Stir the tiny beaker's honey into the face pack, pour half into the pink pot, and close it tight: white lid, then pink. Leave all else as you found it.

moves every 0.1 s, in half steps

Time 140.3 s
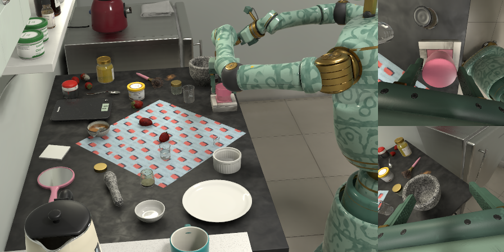C529 R533714797425552540547499588110e645684790 L527739736500600500599500484070e532691663

hold
L500498500502494500500
L500498500500456500500
L500498500500414500500
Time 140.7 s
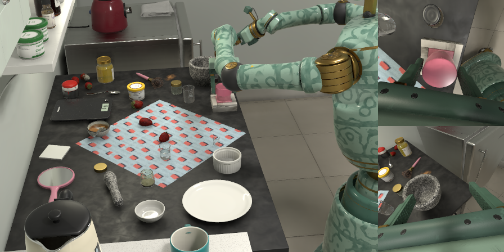C529 R533714797425552540547499588110e645684790 L527738736500600500600500506070e531690663

L500498498500394500500
L500498498500392500500
L500498500500392500500
L500500500500392500500
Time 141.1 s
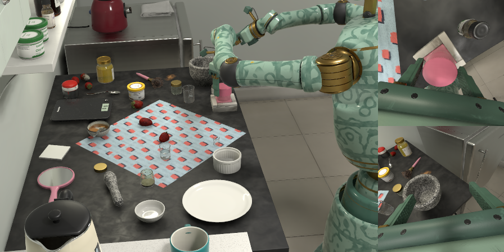C529 R533714797425552540547499588110e645684790 L527738736500600500565500576070e530686663

L500498500500392502500
L500498498500392502500
L500498500500392500500
L500498498500392500500
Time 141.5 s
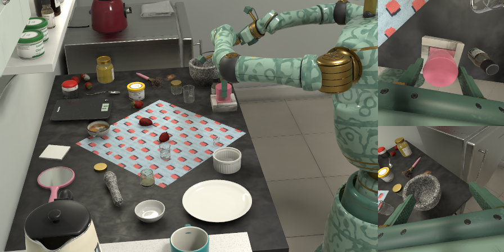C529 R533714797425552540547499588110e645684790 L526739736500600500490500600070e530683663

L500498498500392500500
L500498498500390500500
L500498500500390500500
L500498500500390500500
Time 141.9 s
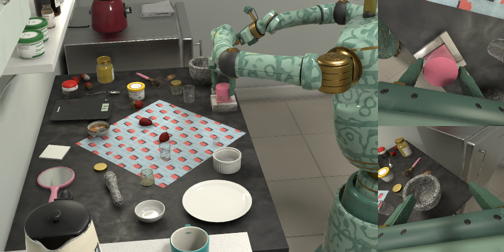C529 R533714797425552540547499588110e645684790 L526738735500600500421500562070e529678663

L502498498500392500500
L502500498500398500500
L500502498500436500500
L500502500500476500478
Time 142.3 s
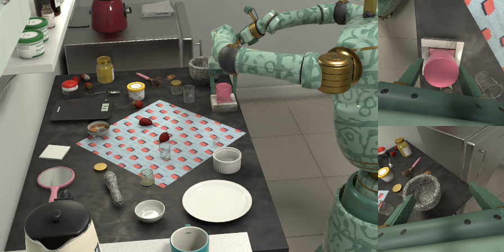C529 R533714797425552540547499588110e645684790 L526739735500600500400500508070e529675663

L500502500
hold
hold
L500502498
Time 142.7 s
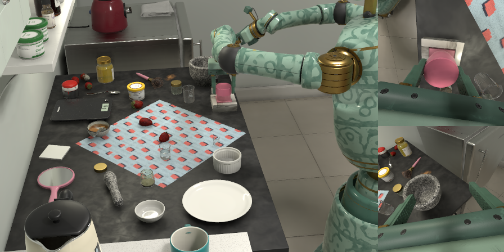C529 R533714797424552540547499588110e645684790 L526739735500600500400500507059e529675663

L500504498
hold
hold
L502504500500508500500
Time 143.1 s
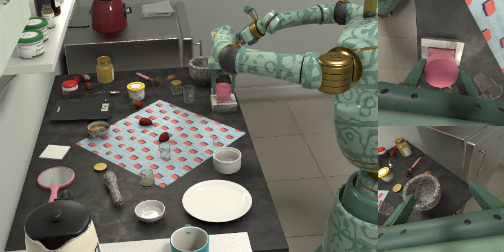C529 R533714797424552540547499588110e645684790 L526739735500600500400500508059e529675663

L502504500500544500500
L502506500500584500500
L500504500500604500500
L500504500500606500500
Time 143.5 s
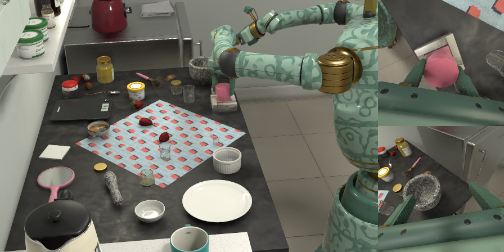C529 R533714797424552540547499588110e645684790 L526739735500600500421500562059e529678663

L500504500500604500500
L502504500500606500500
L502504500500608500500
L502504500500608498500
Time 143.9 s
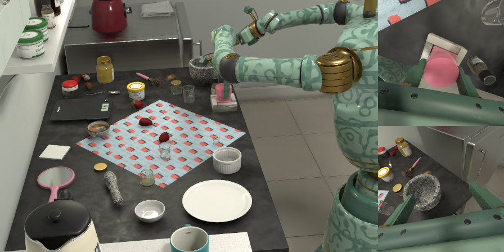C529 R533714797424552540547499588110e645684790 L526739735500600500487500599059e530683663

L502504500500608498500
L502504500500606500500
L502504500500606500500
L502502500500600498500
